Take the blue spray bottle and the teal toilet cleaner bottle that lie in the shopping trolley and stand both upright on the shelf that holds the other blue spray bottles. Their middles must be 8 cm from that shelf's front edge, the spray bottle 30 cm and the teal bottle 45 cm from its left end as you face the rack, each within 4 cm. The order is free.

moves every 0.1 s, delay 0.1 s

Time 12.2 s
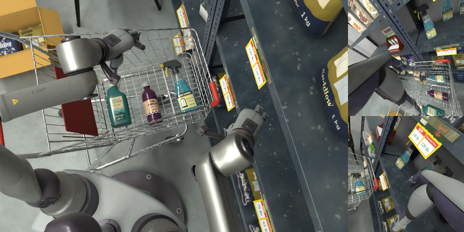C574 R547743309500600500559500581106t516488636i528615637m506616638r482616634 L469737359500600499440499420105t517512636i528385637m505384638r482384634

hold
R498497499 L502505501499501500500
R495492497 L506513503499503500500
R492486496 L510523506498505500500
R489481495 L514533509497508499500
R487478494 L518543511496509499500
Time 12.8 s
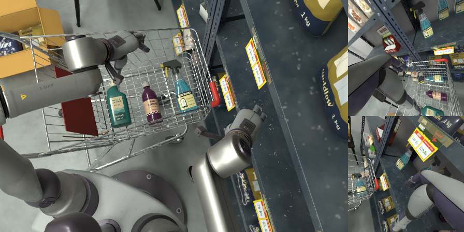C574 R545738308500600500559500581106t516488636i528615637m505616638r482616634 L472744361500600497436497423105t517512636i528385637m506384638r482384634

R487477494 L520548511496510499500
R489481495 L520549511497510498500
R492486496 L520550511498510498500
R495492498 L520550510498510498500
R498497499 L520551510499510497500
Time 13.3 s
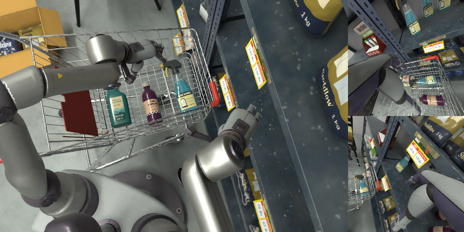C574 R539728305500600500559500581106t516488636i528615637m506616638r482616634 L483771367501600490422494437105t517512636i528385637m505384638r482384634

L519551510500509497500
L519551509500508498500
L519551508500508497500
L518550507501507497500
L518550507502507498500
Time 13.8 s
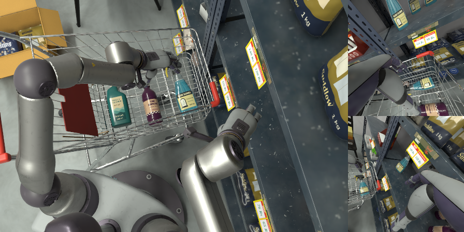C574 R539728305500600500559500581106t516488636i528615637m506616638r482616634 L493799371504599489413498451105t517512636i528385637m505384638r482384634

L519551506503506498500
L518551505504506497500
L518552505505506497500
L517552504505505498500
L517551502505505498500
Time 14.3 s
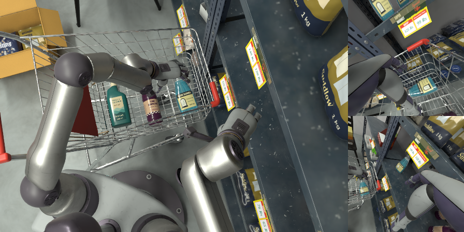C574 R539728305500600500559500581106t516488636i528615637m505616638r482616634 L503828374507600495408504461105t517512636i528385637m505384638r482384634

L517549502505505498500
L515545501505504498500
L511535501505502498500
L508525500504502499500
L505514500
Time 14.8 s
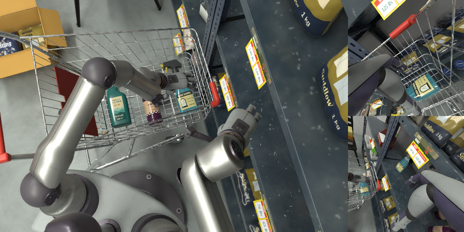C574 R539728305500600500559500581106t516488636i528615637m505616638r482616634 L511851374510599503406510469105t517512636i528385637m505384638r482384634

hold
L500501500
hold
hold
L501505500
L502513501
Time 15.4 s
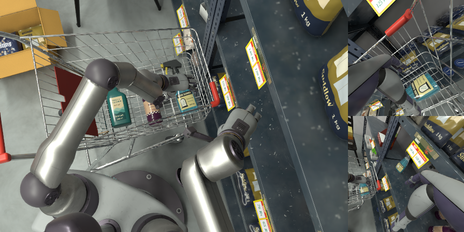C574 R539728305500600500559500581106t516488636i528615637m505616638r482616634 L512854374510599504405510470105t517512636i528385637m506384638r482384634

L504525502
L505537502
L505542501
L504542502501500500500
L504534502
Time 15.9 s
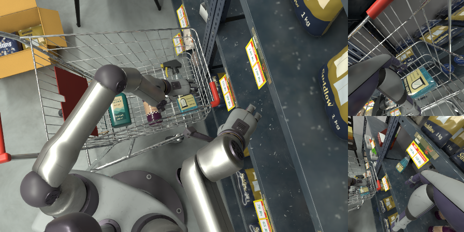C574 R539728305500600500559500581106t516488636i528615637m506616638r482616634 L514871375510599503405510470105t517512636i528385637m506384638r482384634

L502525501
L501514501
L501506500
hold
Lm500501500r500501500
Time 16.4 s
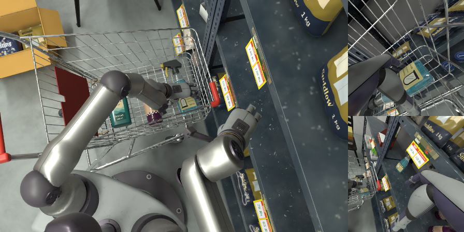C574 R539728305500600500559500581106t516488636i528615637m505616638r482616634 L515881375510599504405510470105t517512636i528385637m505384638r482384634

Lt500495501i500505501m500505500r500505500
hold
Lt500495501i499506500m500505500r500505500
Lt500494500i500499500m500505500r500505500
Li500499500m500505500r500505500
Lt500496500m500505500r500505500
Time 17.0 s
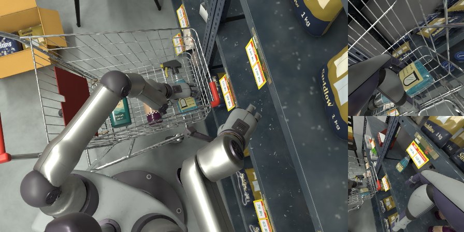C574 R539728305500600500559500581106t516488636i528615637m506616638r482616634 L515881375510599504405511470098t517505637i528390638m506391638r483391634

Lt500495500m500501500r500505500
Lt500495500m500499500r500505500
Lt500495500m500499500r500505500
Lt500495500r500505500
Lt500495500r500500501
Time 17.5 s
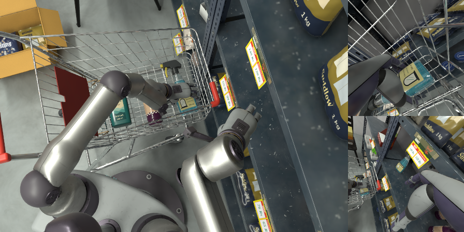C574 R539728305500600500559500581106t516488636i528615637m505616638r482616634 L515881375510599504405511470090t517497637i528389638m506393638r484398634

Lt500496500r500499500
Lt500496500
Lt500496500
Lr500499500
Lt500493500i500505501m500503500
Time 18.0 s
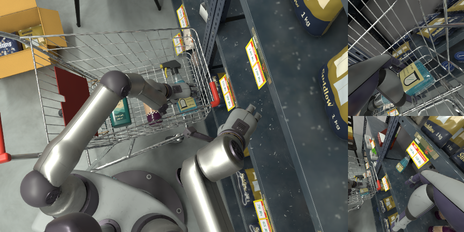C574 R539728305500600500559500581106t516488636i528615637m505616638r482616634 L515881375510599504405510470084t517492637i528389638m505393638r484398634

Lt501478498i499514503m500508500
Lt502464494i498523503m500513500r500503500
Lt502461492i498523503m500514500r500504500
Lt503461491i498526501m500516499r500506500
Lt503461490i498527500m500517498r500507500
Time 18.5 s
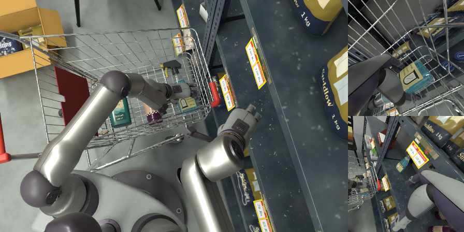C574 R539728305500600500559500581106t516488636i528615637m505616638r482616634 L515881375510599504405510470076t517486637i528392639m505395638r484398634

Li498526500
Lm500516499r500506500
L500495500
L500487500
L500478501
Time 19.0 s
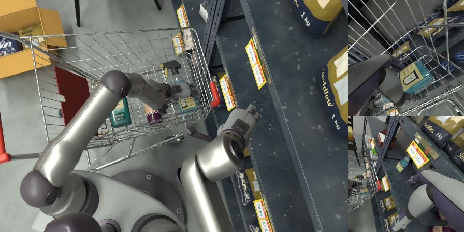C574 R539728305500600500559500581106t516488636i528615637m505616638r482616634 L515880375509599504405510470074t517486637i528394638m506396638r484400634

L500473501
L499471500
L499470499500501499500
L498471498501502499500
L498473497501503499500
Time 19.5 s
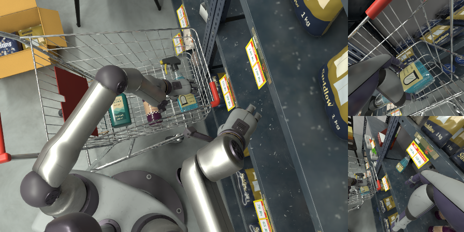C574 R539728305500600500559500581106t516488636i528615637m505616638r482616634 L514868375510599504405511470074t517486637i527394638m505397638r484400634

L498473496502503498500
L497473496502503498500
L497472496503503498500
L498471496503504497500
L498466496505505496500
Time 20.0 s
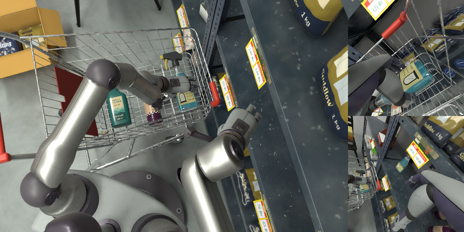C574 R539728305500600500559500581106t516488636i528615637m506616638r482616634 L513853373514599508404515476074t517486637i527394638m505397638r484400634

L498460496508507495500
L501455497510508494500
L503453499512509494500
L504457501512509494500
L504463501511507494500
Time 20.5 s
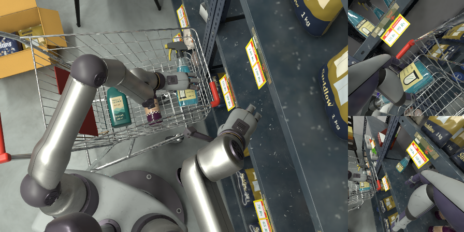C574 R539728305500600500559500581106t516488636i528615637m505616638r482616634 L514832373525595521404527492074t517486637i527394638m506397638r484400634

L504472500509506495500
L504481499506504497500
L503489500504502498500i499524501m500514499r500503500
L501495500
hold
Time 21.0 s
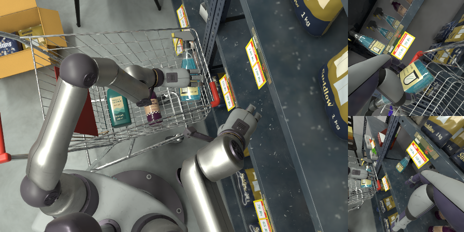C574 R539728305500600500559500581106t516488636i528615637m506616638r482616634 L516818373534589532406534506074t518486637i527394638m506397638r484400634

hold
L500497500500501500500
L502492499502502499500t501460490i499524501r500504500
L504485498505504498500i499524501r500504500
L507476495508506497500i499524501r500504500
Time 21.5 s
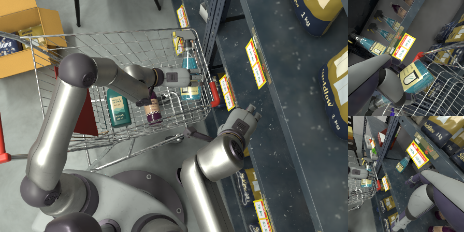C574 R539728305500600500559500581106t516488636i528615637m506616638r482616634 L517816373536587533407535509074t517486637i527394638m505397638r484400634

L509469492510508496500i499524501r500504500
L512464488513511495500i499524501r500504500
L514464485514512494500i499524501r500504500
L515466482513512494500i499524501r500504500
L515468481513512495500i499524501r500504500
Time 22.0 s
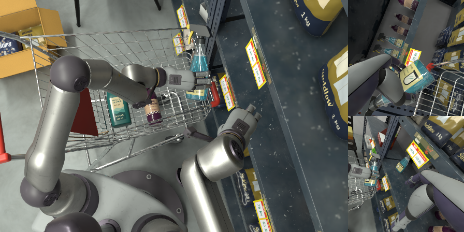C574 R539728305500600500559500581106t516488636i528615637m506616638r482616634 L524799368550575543414538533074t517486637i527394638m506397638r484400634

L516469481514512495500i499524501r500504500
L518469480514512495500i499524501r500503500
L519470479514512494500i499524501r500503500
L519471479514512494500i499524501r499504500
L519475481513511495500i499524501r500504500
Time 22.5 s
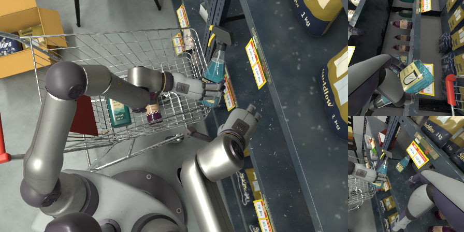C574 R539728305500600500559500581106t516488636i528615637m506616638r482616634 L534782357566558547428533561074t517486637i527394638m506397638r484400634

L519478484511510496500i499524501r499504500
L517482488510509496500i499524501r499503500
L516484490509507496500i499524501r499503500
L518486491509507496500i500524501r499503500
L521487491509507496500i500524501r499504500
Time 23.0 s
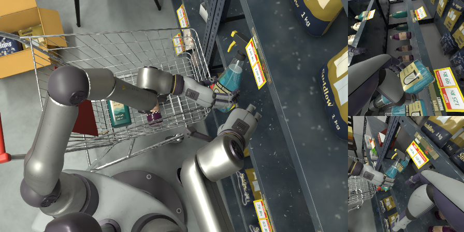C574 R539728305500600500559500581106t516488636i528615637m505616638r482616634 L545771350578543546441524577074t517486637i527394638m506397638r484400634

L521489494509506496500i500524501r499504500
L520490495509505496500i500524501r499504500
L521491497509505496500t500460490i500524501r499503500
L523492500509505495500i500524501r499503501
L527493503511505493500i500524501r499504501
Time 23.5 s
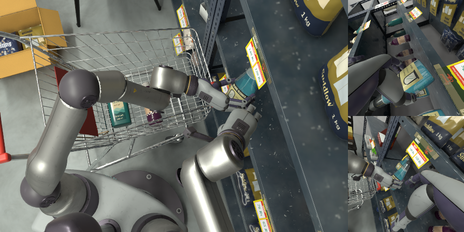C574 R539728305500600500559500581106t516488636i528615637m505616638r482616634 L557766347585530543452514587074t517486637i528394638m505397638r484400634

L531495505512506491500i500524501r499505500
L532499507512505490500i500524501r499505500
L530504509512504490500i500524501r499505500
L523511507510503492500i500524501r499505500
L514516506506502495500i500524501r499505500
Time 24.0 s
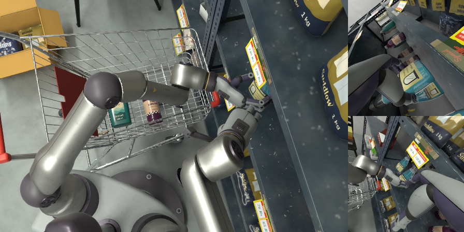C574 R539728305500600500559500581106t516488636i528615637m506616638r482616634 L573765350592506539461501592074t517486637i528394638m505397638r484400634

L507516503503501497500i500524501r499505500
L502514501i500524501r499505500
L500507500i500524501r499505500
Li500524501r499505500
L500502500i500524501r499505500
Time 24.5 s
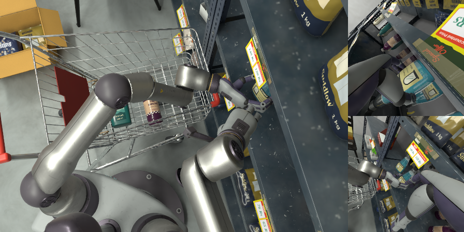C574 R539728305500600500559500581106t516488636i528615637m505616638r482616634 L576771351593501538462499593074t517486637i528394638m506397638r484400634

Li500523501r499505500
L500502499500500501500t501470494i500518501m500511499r499504500
L500501499t500489499i500506501m500504500r500502500
L500500499t501500500i500499500m500499500r500499500
Lt501501500i500498500m500498500
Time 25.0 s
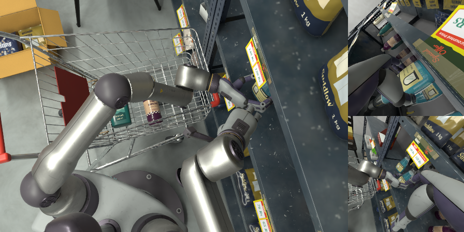C574 R539728305500600500559500581106t516488636i528615637m506616638r482616634 L576771351593501538462499593076t516488637i528394638m505396638r484400634

Li500498500m500498500r500498500
Lt499500500i500498500m500498500r500497500
Lt500504500i500495500m500495500r499494500
Lt500514499i501495499m500490500r499490500
Lt500523498r499488500
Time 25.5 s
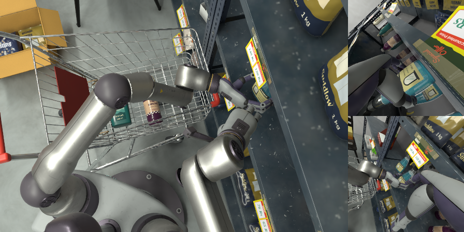C574 R539728305500600500559500581106t516488636i528615637m505616638r482616634 L576771351593502538462498593087t516493637i528388638m505391638r483394634

Lt500518498i500498499m500495500r499492500
Lt500509499r500496500
Lt500501500
L499499500
L492499497
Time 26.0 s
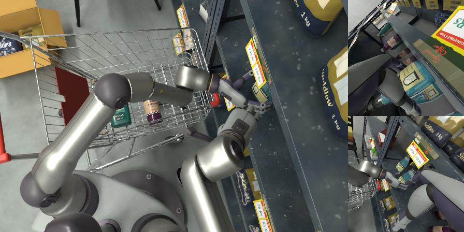C574 R539728305500600500559500581106t516488636i528615637m505616638r482616634 L576771351593502538462498593105t516513635i528385637m506384638r482384634

L484498494
L478497491
L473498489
L465499488499499501500
L457502488497498502500
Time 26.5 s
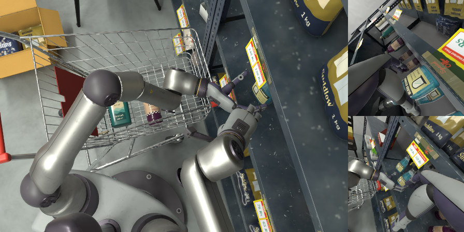C574 R539728305500600500559500581106t516488636i528615637m505616638r482616634 L565770346592502538462498592105t516513636i528385637m506384638r482384634

L452509492493496505500
L452515499489493507500
L456519504487491508500
L460522508486491509500
L463524509485490509500
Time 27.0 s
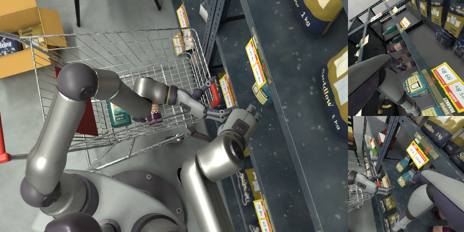C574 R539728305500600500559500581106t516488636i528615637m506616638r482616634 L539777345586519547451509587105t516513636i528385637m506384638r482384634

L466523510486490509500
L466523511486490509500
L467524511486490508500
L468524510486489508500
L469524510486489509500
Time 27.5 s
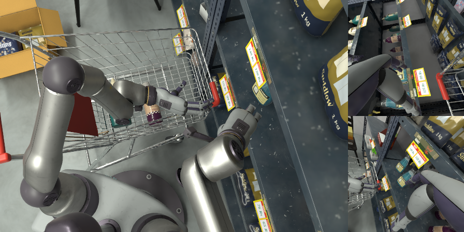C574 R539728305500600500559500581106t516488636i528615637m506616638r482616634 L520791351572545553434522572105t516513636i528385637m505384638r482384634

L469524511486489509500
L469524511487489508500
L469525510487489508500
L469526509486489509500
L469526509486489509500
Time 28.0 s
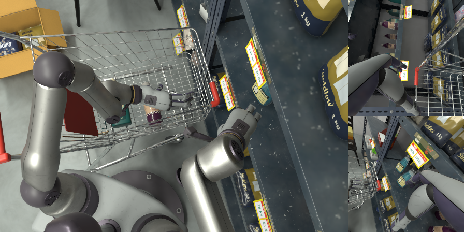C574 R539728305500600500559500581106t516488636i528615637m506616638r482616634 L502805356552568551417526550105t516513636i528385637m505384638r482384634

L469526508487489508500
L469526507487489508500
L469527507487489509500
L470527507487489509500
L470528506487488508500
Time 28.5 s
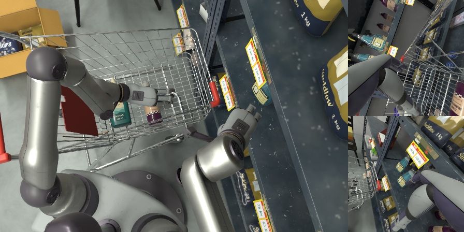C574 R539728305500600500559500581106t516488636i528615637m506616638r482616634 L484821360531586540406521526105t516513636i528385637m505384638r482384634

L468528506487488508500
L469528506488489509500
L469528506488489509500
L469529505487488508500
L469528505488488508500
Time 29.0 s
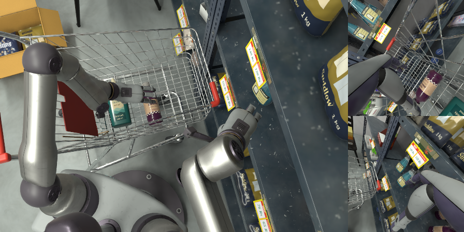C574 R539728305500600500559500581106t516488636i528615637m505616638r482616634 L466837362509597522400509501105t516513636i528385637m505384638r482384634

L469528504488488508500
L471525504489489508500
L474523503490490507500
L481517503493493505500
L487511502495495503500
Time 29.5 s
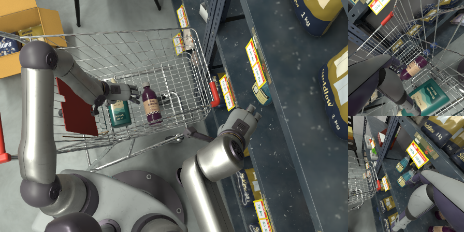C574 R539728305500600500559500581106t516488636i528615637m505616638r482616634 L450851363494600501402494480105t516513636i528385637m506384638r482384634

L493506501
hold
L501500500500500501500
hold
hold
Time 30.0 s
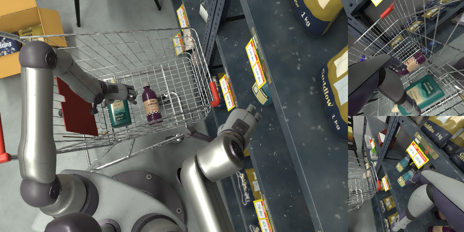C574 R539728305500600500559500581106t516488636i528615637m506616638r482616634 L448853363491600498403491477105t516513636i528385637m506384638r482384634

L500508500
L500518499
L499530499
L498538499
L496541499
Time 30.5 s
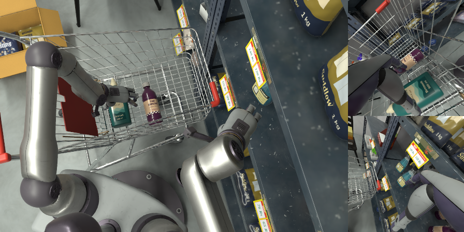C574 R539728305500600500559500581106t516488636i528615637m505616638r482616634 L448863363491600497403491477105t516513636i528385637m506384638r482384634

L496539499
L497530500501500501500
L498521500
L499510500
hold
